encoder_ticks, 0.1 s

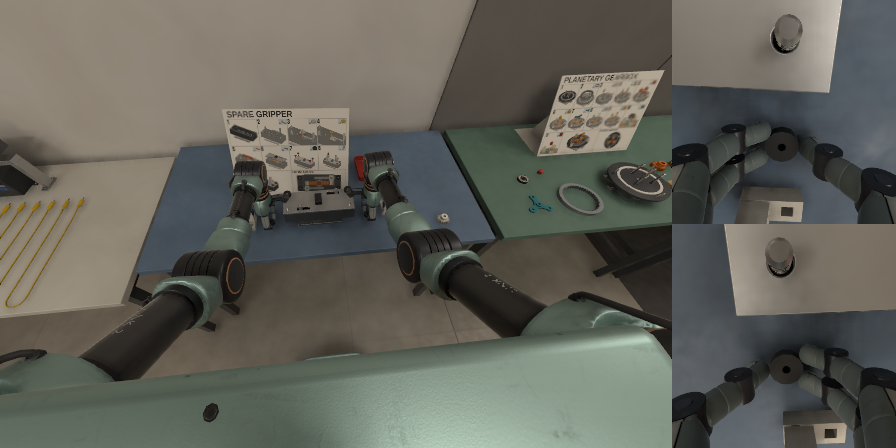R joints 42 -7 43 -5 -85 4, 618 -173 819, 0 0 -100, 100 1 0, 23, tips 0 -20 145, 12 20 147, -12 19 146. L joints 41 -6 44 -5 -85 5, 616 175 819, 0 1 -100, -100 0 0, 22, tips 0 20 145, 12 -19 146, -12 -20 147. Torso joints 781. Base. Camera 125 -7 1530, 54 -5 -84, -10 -100 0
2521,1973,2540,1989,1084,2095,23,0,-20,145,12,20,147,-12,19,146,2514,1975,2553,1989,1078,2104,22,0,20,145,12,-19,146,-12,-20,147,781,0,0,2048

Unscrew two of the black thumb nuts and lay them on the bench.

2515,1972,2573,1989,1058,2092,32,0,-24,145,12,25,147,-12,24,146,2509,1973,2586,1988,1049,2102,31,0,24,145,12,-24,146,-12,-24,147,781,0,0,2048
